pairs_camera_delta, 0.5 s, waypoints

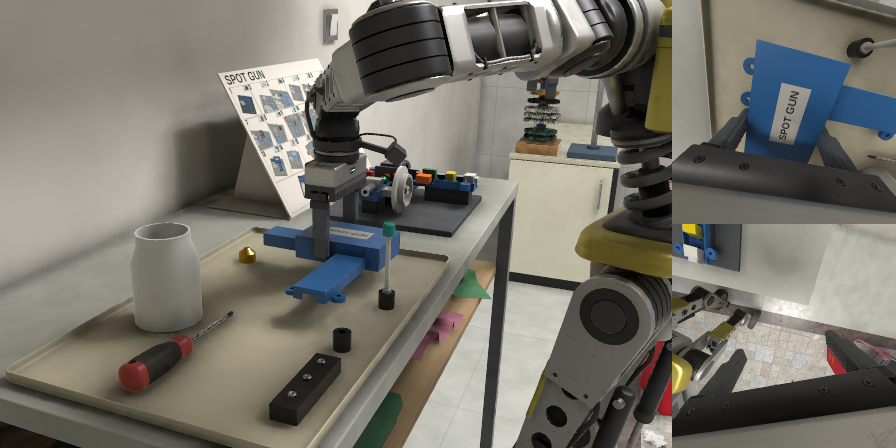R 435 -287 1428, -1 95 31, -4 -31 95, 110. L 0 22 994, -1 95 31, -42 28 -86, 86. Base. Camera 391, 1 -95 -31

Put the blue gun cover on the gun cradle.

L: position x=+14 y=-116 z=+12 rotation rx=-0.1 ry=-11.6 rz=-3.6 grip=-7 | base forward=+0 left=+0 turn_left=+0.0
